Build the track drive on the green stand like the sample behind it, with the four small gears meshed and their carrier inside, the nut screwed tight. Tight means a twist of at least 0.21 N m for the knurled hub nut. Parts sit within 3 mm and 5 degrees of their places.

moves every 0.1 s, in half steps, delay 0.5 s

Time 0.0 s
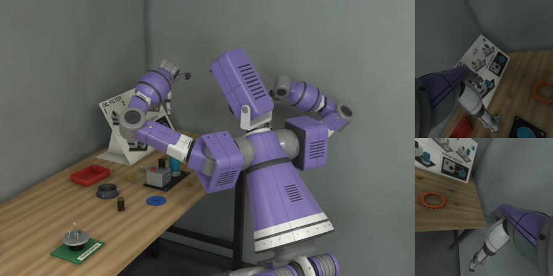C522 R563694784500600500453500588096t515488623i521606624m504606625r487607622e642680766 L456670756500600500547500412096t515512623i521394624m504394625r487393622e436658676

hold
R500494500 L500494500e499506508
R501482498e492498505 L501482498e498508516
R501466498e486492508 L503466499e500500522
R500454500e484482509 L501452498e503488525
R500444500502500501500e482472508 L500444500e507482526
R500446500e482472508 L500446500502500501500e508478524
R500454500e485474505 L500454500e508478518
R500458500e488472504 L500458500e506474513
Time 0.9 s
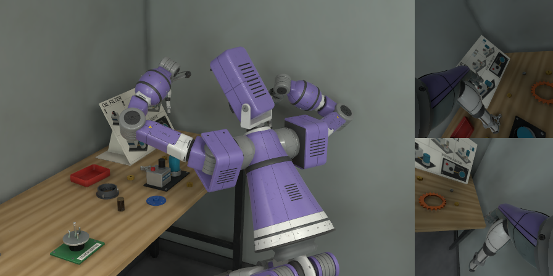C522 R563691784500600500453500588096t515488623i521606624m504606625r487607622e641679766 L456668756500600500547500412096t515512623i521394624m504394625r487393622e436659677

R500460500e491470501 L500460500e508474514
R500462500e491470501 L499462502e507476515
R500460500e491470501 L499460502e509476516
R499460502e489472502 L499462502498500499500e510478519
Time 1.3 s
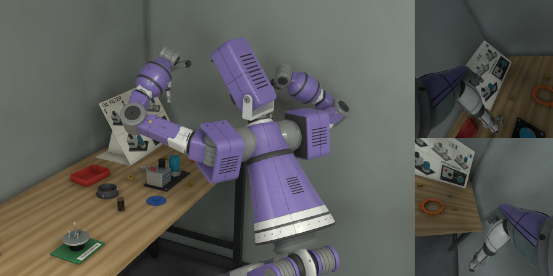C522 R563681784500600501453499588096t515488623i521606624m504606625r487607622e638675768 L456657756500600501547501412096t515512623i521394624m504394625r487393622e437656682

R499470502498500499500e491478501 L500472500e508486518
R499484502e494486498 L501484503e506494517
Re494500500 L499496502e505504510
hold
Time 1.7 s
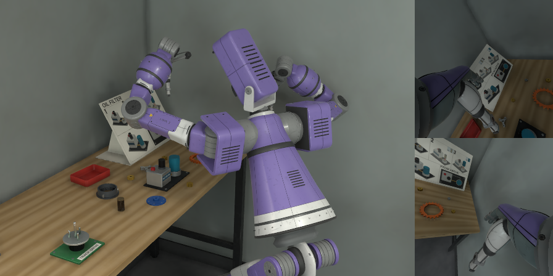C522 R563672784499600501453499588096t515488623i521606624m504606625r487607622e636669768 L456648756500600501547501412096t515512623i521394624m504394625r487393622e439651685

hold
hold
L500498496
L489500479e487494473
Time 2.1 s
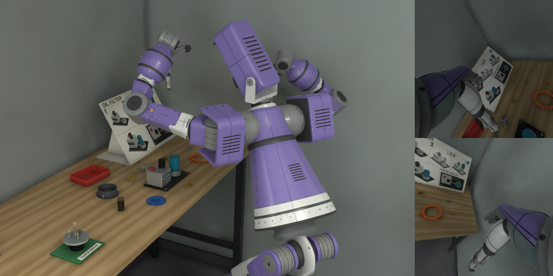C522 R563667784500600500453500588096t515488623i521606624m504606625r487607622e634664768 L456643756500600500547500412096t515512623i521394624m504394625r487393622e440648688

L477500455e478486440
L461498427e470478405
L452498411e471478384
L449498404e478482372
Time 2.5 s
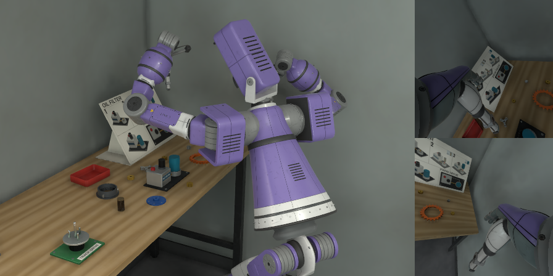C522 R563667784500600500453500588096t515488623i521606624m504606625r487607622e634665768 L456643756500600500547500412096t515512623i521394624m504394625r487393622e441648689

L454498408e488490384
L462498426e495502417
L472500444e499506446
L485500473
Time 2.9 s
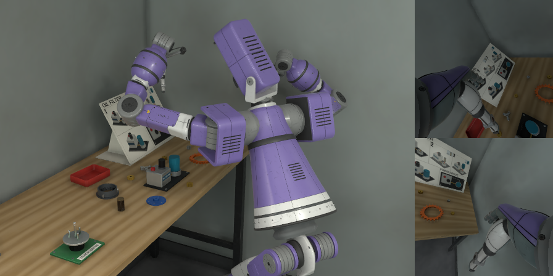C522 R563667784500600500453500588096t515488623i521606624m504606625r487607622e634665768 L450643746500600500547500412096t515512623i521394624m504394625r487393622e437646678

hold
L498500499
hold
hold
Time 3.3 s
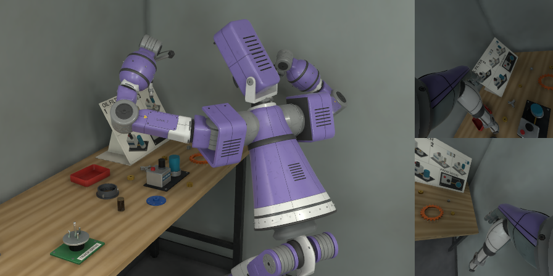C522 R563667784500600500453500588096t515488623i521606624m504606625r487607622e634665768 L441643728500600501547501412096t515512623i521394624m504394625r487393622e433644655

Rr500499500
Ri501500500m501500500r500480501
Ri502500500m502500500r501448487
Ri502500500r502438457
Rr502459447
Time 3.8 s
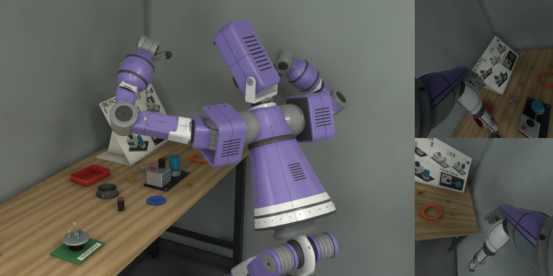C522 R563667784500600500453500588096t515488623i521606624m504606625r487607622e634665768 L439643726500600500547500412096t515512623i521394624m504394625r487393622e433645651

Rr502487462
Rr501498487
Rr500500495
hold
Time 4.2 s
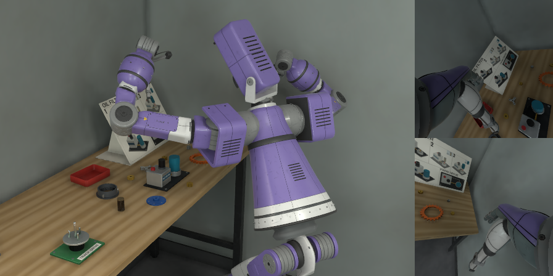C522 R563667784500600500453500588096t515488623i523605624m505606625r488567616e634665768 L439643726500600500547500412096t515512623i521394624m504394625r487393622e433645651

B500501504
B499503512
B498506522
B497509531
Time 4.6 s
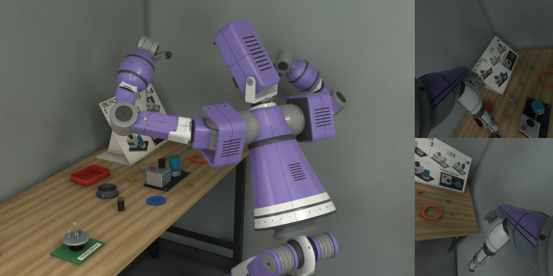C522 R563667784500600500453500588096t515488623i523606624m506606625r490539569e634665768 L439643726500600500547500412096t515512623i521394624m504394625r487393622e433645652

L499500497 B497511539
B496513548
B495514555
B494516563
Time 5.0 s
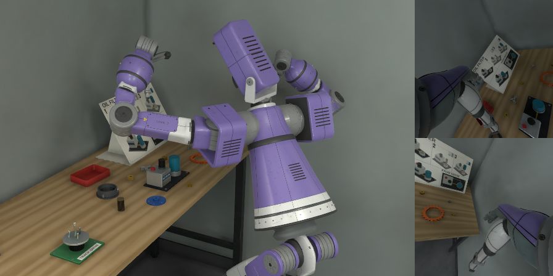C522 R560667784500600500451500587096t515488623i523606624m506606625r490540566e632665769 L438643723500600500549500413096t515512623i521394624m504394625r487393622e433645650

B493518569
B493520573
B492521579
B492521581
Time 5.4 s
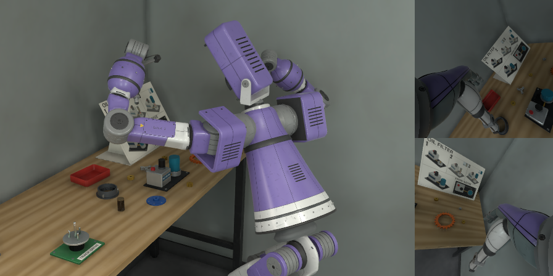C522 R542667779500600500441500581096t515488623i523606624m506606625r490540566e617665772 L428643704500600500559500419096t515512623i521394624m504394625r487393622e432645633

B492522584
B492523586
B491523586
B491523586
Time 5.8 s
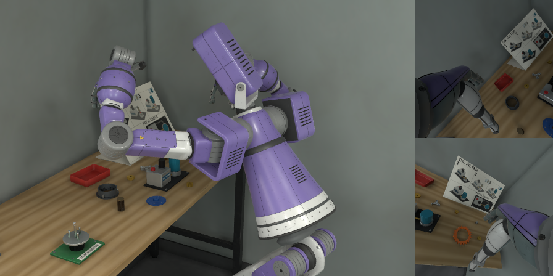C522 R513667766500600500426500567096t515488623i523606624m506606625r490540566e589665775 L417643670500600500574500433096t515512623i521394624m504394625r487393622e435645602

B492522584
B492521583
B492521580
B492520576
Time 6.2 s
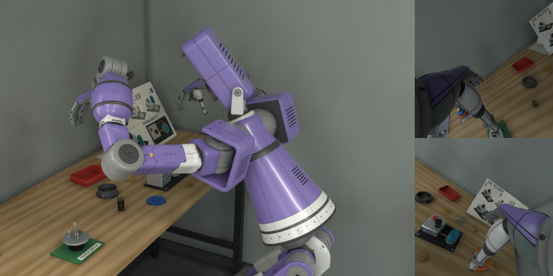C522 R483667743500600500412500547096t515488623i523606624m506606625r490540566e555665771 L412643627500600500588500453096t515512623i521394624m504394625r487393622e446645566

B493518569
B494517563
B495515558
B496513550
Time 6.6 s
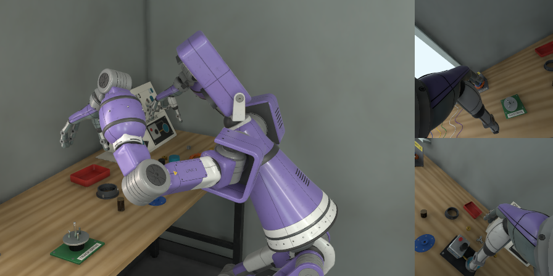C522 R459667715500600500403500525096t515488623i523606624m506606625r490540566e523665758 L419643584500600500597500475096t515512623i521394624m504394625r487393622e466645533

B497511541
B497509533
B498506523
B499504514
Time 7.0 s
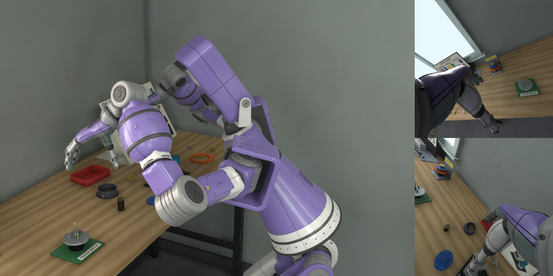C522 R446667687500600500400500505096t515488623i523606624m506606625r490540566e498665741 L431643552500600500600500494096t515512623i521394624m504394625r487393622e489645510

hold
hold
hold
hold
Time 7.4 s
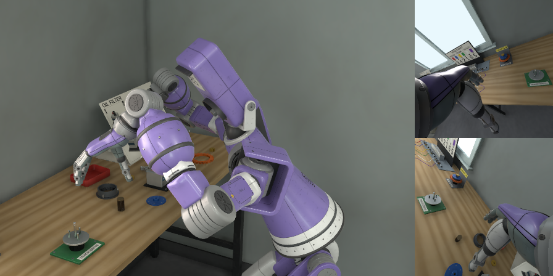C522 R440667670500600500400500494096t515488623i523606624m506606625r490540566e485665729 L441643534500600500600500506096t515512623i521394624m504394625r487393622e505645498

hold
R501500503i500498501
R504504523500506500500t500506501i500491501m500494500e533486525
R507508550500512500500t500511501i500486501m500488500e568472547
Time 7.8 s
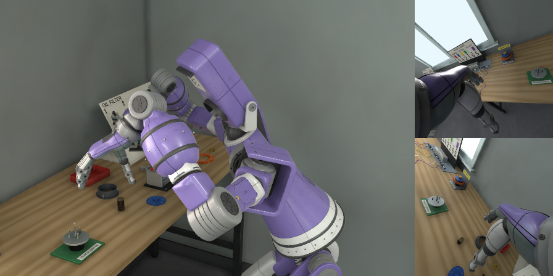C522 R439667668500600500400500492096t515488623i523606624m506606625r490540566e483665726 L443643532500600500600500507096t515512623i521394624m504394625r487393622e508645496

R512514580500518500500t500511501i501488500m500488500e601468560
R517518596500522500500t500512500i501490500m500488500e618468556
R518518605500526500500t500512500i500489500m500488500e628468547
R519518608500526500500t500513500i500488500m500488500e632458535
R521518607500526500500t500513500i500489500m500488500e633448521
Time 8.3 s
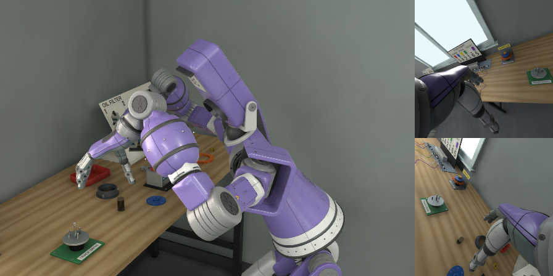C522 R440667670500600500400500494096t515489623i523602625m506605625r490540566e485664728 L443643532500600500600500507096t515512623i521394624m504394625r487393622e508645496

R523518607500528500500t500511500i500490500m500488500
R525520608500528500500t500509500i500494500m500495500
R527518604499528502500t500502500i500496500m500495500
R531520604502528501500t500503500
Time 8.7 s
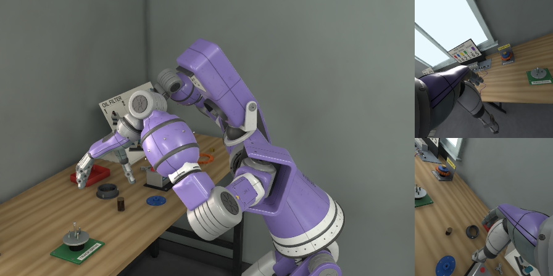C522 R443671688500600500400500509067t515505624i524586626m506588625r490540566e508657739 L443643532500600500600500507096t515512623i521394624m504394625r487393622e508645496

R534520603502528501500i500498500
R536522603500528500500t501510498i499495498m500495498r500500498e562486483
R536520603500528500500t500502500i500499500m500499500r500500499e551492485
R536520603500528500500t500499500i500502500e542494486
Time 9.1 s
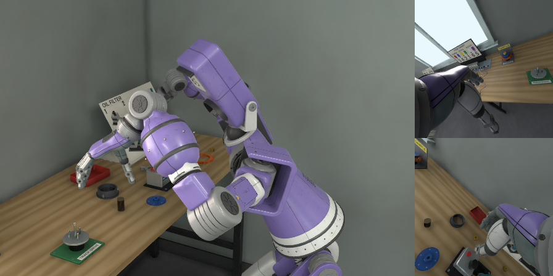C522 R448675710500600500404500528040t515519624i524573626m506575625r490540566e534646741 L443643532500600500600500507096t515512623i521394624m504394625r487393622e508645496

R534520601502526501500r500500501e533492487
R536520602502528501500e523496490
R536520602502528501500
R536520603500528500500
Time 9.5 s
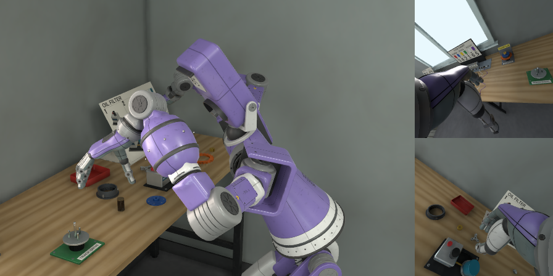C522 R455679732500600500411500546032t515523624i524569625m506571625r490540566e550640737 L443643532500600500600500507096t515512623i521394624m504394625r487393622e508645496

R536520603501528498500
R536520602501528498500
R536520603502528501500
R534522601502528501500e488514508
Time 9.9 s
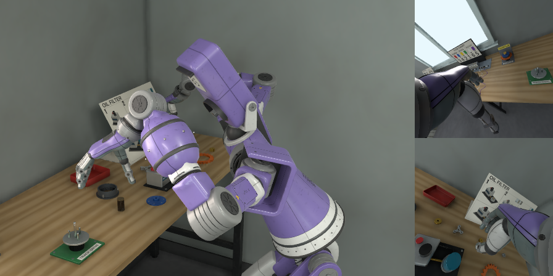C522 R462683753500600500422500563033t515523624i524571625m506571625r490540566e557639735 L443643532500600500600500507096t515512623i521394624m504394625r487393622e508645496

R536522603502528501500
R534522601501528498500
R536522603503528499500
R532532596502528501500
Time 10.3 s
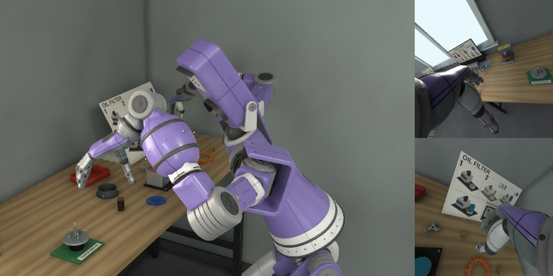C522 R470687774500600499436501577034t515522624i524571625m506571625r490540566e558638734 L443643532500600500600500507096t515512623i521394624m504394625r487393622e508645496

R529546586502528501500
R521564564502526501500
R513578544503524499500
R506588524501520498500
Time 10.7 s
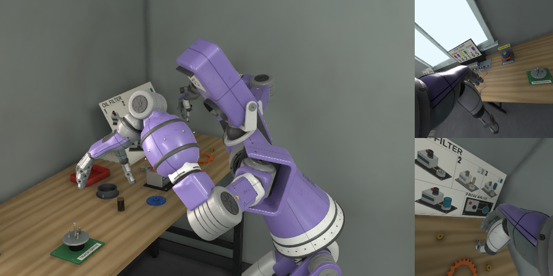C522 R477692795500600499453501588034t515522624i524571625m506571625r490540566e554641736 L443643532500600500600500507096t515512623i521394624m504394625r487393622e508645496

R501588509500514500500
R497578501502512501500
R501558498502510501500
R499532497
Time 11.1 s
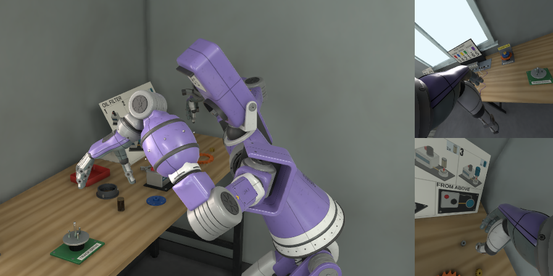C522 R484701813500600500471500596034t515522624i524571625m506571625r490540566e547645739 L443643532500600500600500507096t515512623i521394624m504394625r487393622e508645496

R500512500
R500502500
hold
R498500499
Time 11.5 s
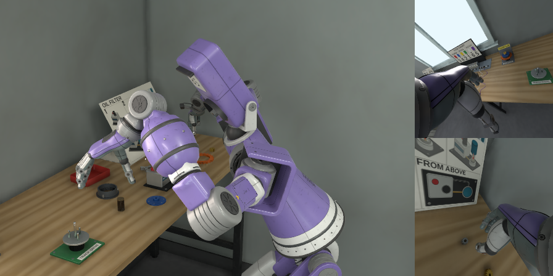C522 R485718816500600500482500598034t515522624i524571625m506571625r490540566e541648741 L443643532500600500600500507096t515512623i521394624m504394625r487393622e508645496

R490510498
R481524495
R475534493
R478536496
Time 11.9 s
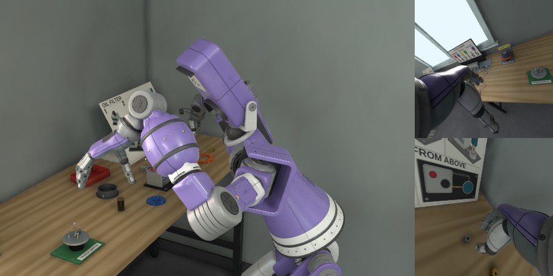C522 R485722816500600500484500599034t515522624i524571625m506571625r490540566e539649741 L443643532500600500600500507096t515512623i521394624m504394625r487393622e508645496

R488536498
R496534499
R500528500
R499518502
R500510500
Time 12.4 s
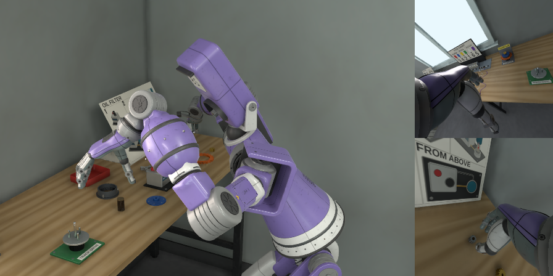C522 R481726815500600500484500599034t515522624i524571625m506571625r490540566e536651742 L443643532500600500600500507096t515512623i521394624m504394625r487393622e508645496

hold
hold
hold
Rt500505500i500496500m501495500
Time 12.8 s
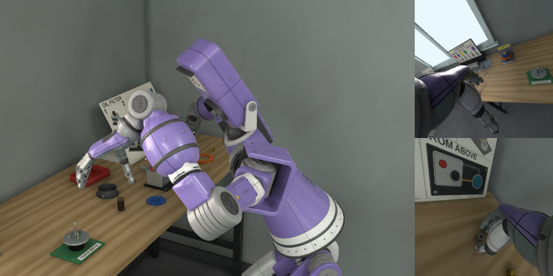C522 R480733815500600500484500599034t515522624i524571625m506571625r490540566e532653742 L443643532500600500600500507096t515512623i521394624m504394625r487393622e508645496

hold
Ri500496500m500495500
Rt500503500i500496500m500495500
Rt500503500i500496500m500495500
Rt500503500i500496500m500495500
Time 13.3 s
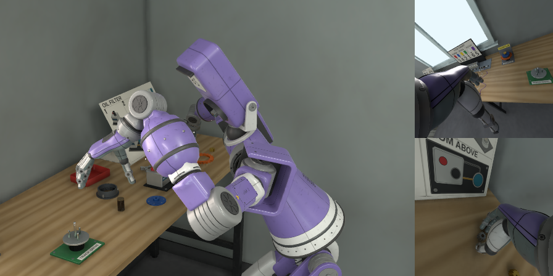C522 R480735815500600500484500599034t515522624i524571625m506571625r490540566e532654742 L443643532500600500600500507096t515512623i521394624m504394625r487393622e508645496

Rt500504500i500496500m500495500
Ri500496500m500495500
Rt500499500i500495500m500499499
Rt500503499i500499500m500498499
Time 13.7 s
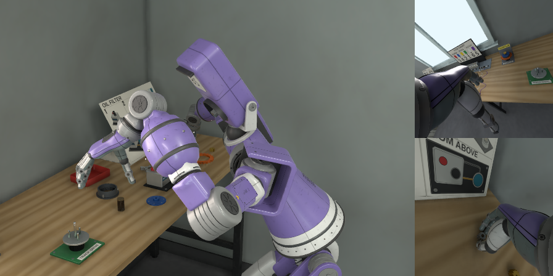C522 R480735815500600500484500599023t515527624i524566625m506565625r490540566e532654742 L443643532500600500600500507096t515512623i521394624m504394625r487393622e508645496

Rt501510497i499497499m500496498r500500498
Rt501517495i499495497m499493497r500500497
R500490500500498500500t501512497i499495498m499495498
R500472500i499494498r500500497
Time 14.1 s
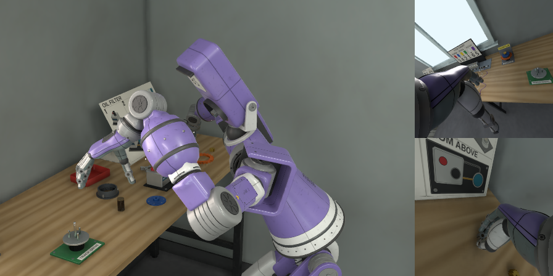C522 R480734815500600500484500599016t515530624i524562625m507559626r490540566e532654742 L443643532500600500600500507096t515512623i521394624m504394625r487393622e508645496

R500442500500496500500i499493498r500500497e526488499
R500416500500492500500e535486498
R499394497500488500500r500501497
R496390488498484499500t501512497i498492498
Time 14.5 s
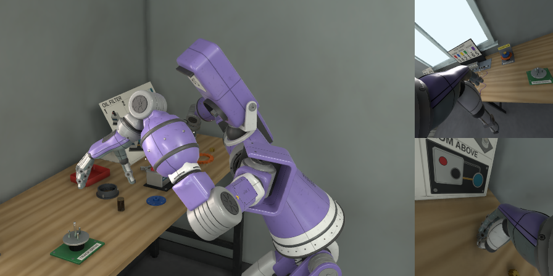C522 R480734815500600500484500599013t515532624i524561625m506558625r490540564e532654742 L443643532500600500600500507096t515512623i521394624m504394625r487393622e508645496

R487400467498482499500t501513496i498491497m500495498r500501497
R477418438500478500500t501515495i498490497m500494498
R469446413500478500500r500501498
R466476399500478500500e533488491
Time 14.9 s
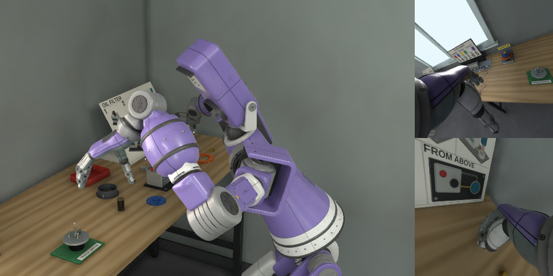C522 R480724815500600500481500598012t515532624i524562625m506557625r490540561e537651742 L443643532500600500600500507096t515512623i521394624m504394625r487393622e508645496

R460494391498480499500r500501499
R459500388498480499500
R457502387497480501500
R460502391497480501500
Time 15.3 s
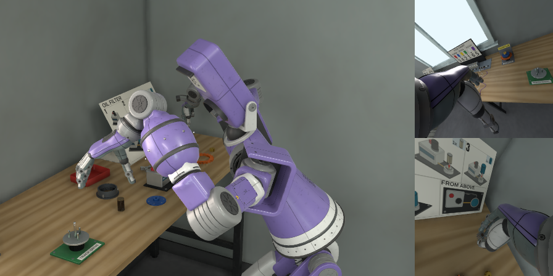C522 R477703808500600500469500595011t515533624i524562625m506557625r490541557e545645740 L443643532500600500600500507096t515512623i521394624m504394625r487393622e508645496

R460504386498480499500
R459502388498480499500e490506505
R459502388498480499500e482512508
R458500390498480499500e475512510
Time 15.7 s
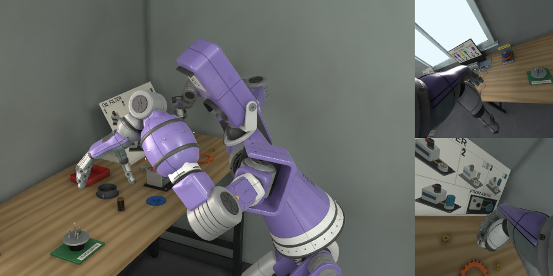C522 R469700787500600501455499589011t515533624i524562625m506557625r490543556e551643738 L443643532500600500600500507096t515512623i521394624m504394625r487393622e508645496

R459502388498480499500e466510511
R460502391498480499500e457516511
R461500389498480499500e448522512
R460500391498480499500e442526512
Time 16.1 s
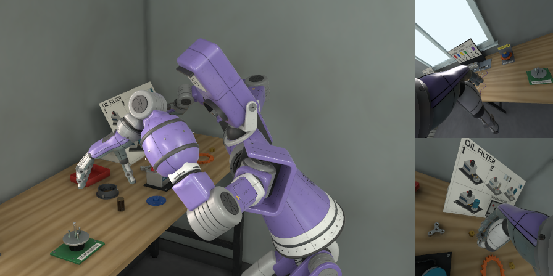C522 R461700764500600501443499582011t515533624i524562625m506557625r490543556e550642738 L443643532500600500600500507096t515512623i521394624m504394625r487393622e508645496

R459500388498480499500e427534511
R461502389500480500500
R458498390499480502500t501512497m500496498
R460502391500480500500t502513496m500495498
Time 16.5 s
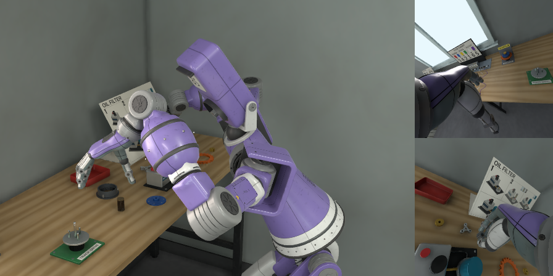C522 R453700741500600500432500573011t515533624i524562625m506557625r490543556e543645740 L443643532500600500600500507096t515512623i521394624m504394625r487393622e508645496

R459500388498480499500t502514495i498489496
R460500391498480499500t502513496i498491497m500496498
R460500391500480500500t501511497m500497499
R459500388500480500500t501510497i499492497m500498499
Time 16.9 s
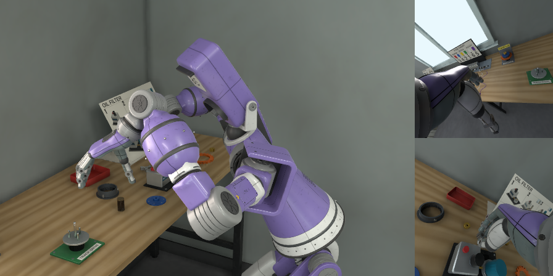C522 R444700718500600500422500563011t515533624i524562625m506557625r490543556e529651742 L443643532500600500600500507096t515512623i521394624m504394625r487393622e508645496

R460500391500480500500
R459500388500478500500t502511497m500497499
R461500389499480502500e407522430
R461500389499480502500t502510497
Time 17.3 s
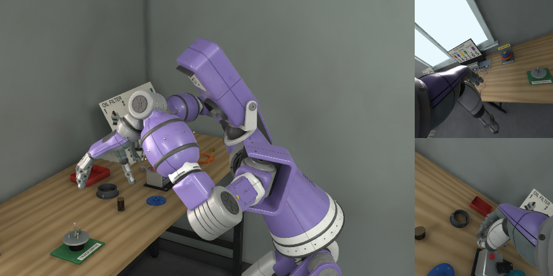C522 R436700696501600500414501551011t515533624i523561625m506557625r490543556e508660739 L443643532500600500600500507096t515512623i521394624m504394625r487393622e508645496

R462500391500480500500t501511497
R460500391500480500500t501510497m500498499
R461500389499480502500
R461500389497480501500t502512496m500497498e444500417
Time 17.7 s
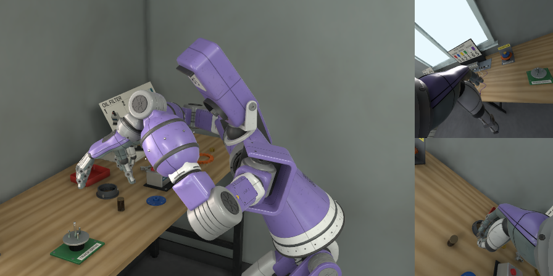C522 R428700673501600500408501538012t515532624i524561625m506557625r490543556e486669728 L443643532500600500600500507096t515512623i521394624m504394625r487393622e508645496

R460500391497480501500t502514496i498491497m500496498e451496415
R460500391499480502500t502515495i498490497m500495498e456494413
R461500389499480502500e462496409
R461500389499480502500e468492409
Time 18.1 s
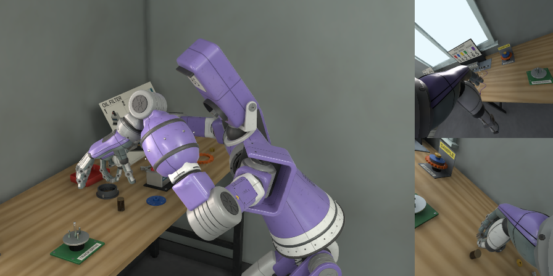C522 R419700651501600500403501525012t515532624i524561625m506557625r490543556e470672712 L443643532500600500600500507096t515512623i521394624m504394625r487393622e508645496

R461504393499480502500e475494409
R463512400497482501500e481496414
R470524420497486501500e491504434
R482540452497490501500
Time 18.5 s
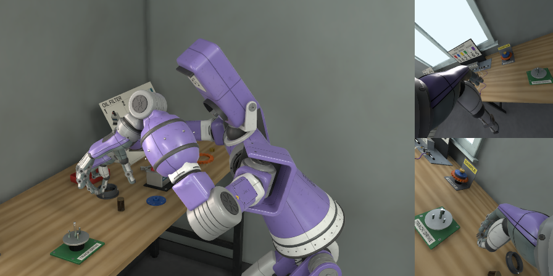C522 R411700628501600500401501511012t515532624i523561625m507557625r490543556e459672694 L443643532500600500600500507096t515512623i521394624m504394625r487393622e508645496

R492540482
R497524497
hold
hold
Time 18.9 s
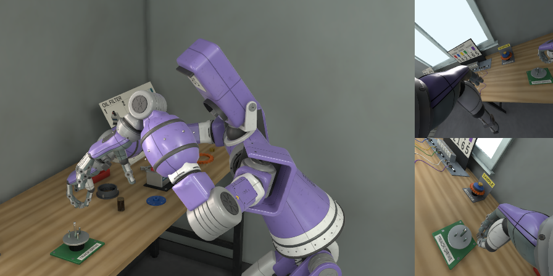C522 R403701606501600500400501497011t515533624i523561625m507557625r490543556e453671676 L443643532500600500600500507096t515512623i521394624m504394625r487393622e508645496

hold
hold
hold
R499500502
